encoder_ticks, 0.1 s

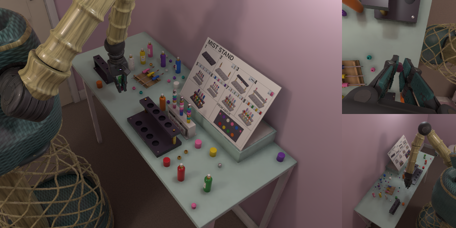R joints 135 2 35 132 -70 -27 14, 481 12 895, 0 0 -100, -98 18 -1, 13. Torso joints 655. Base. Camera 25 -1104 1901, 39 59 -71, 83 -55 0
3586,2066,2445,3545,1247,1744,2206,13,655,0,0,2048

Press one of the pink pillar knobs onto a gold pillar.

3611,2132,2421,3549,1295,1710,2193,0,654,0,0,2048
